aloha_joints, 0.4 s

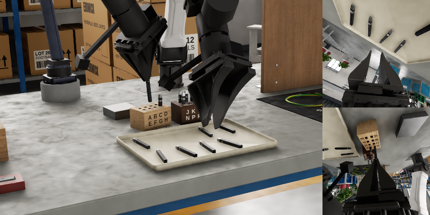R joints 44 27 77 54 63 -48, 351 54 108, -8 56 -82, -99 -13 0, 5. L joints 22 36 79 26 89 30, 558 68 57, 58 -25 -77, -2 94 -33, 25. Camera 1297 -476 330, -83 50 -26, 52 85 -3
[0.392, 0.632, 1.371, 0.450, 1.559, 0.529, 0.33, 0.776, 0.468, 1.341, 0.943, 1.096, -0.832, 0.06]

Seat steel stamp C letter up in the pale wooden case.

[0.392, 0.632, 1.371, 0.450, 1.559, 0.529, 0.33, 0.776, 0.468, 1.340, 0.938, 1.103, -0.825, 0.00]
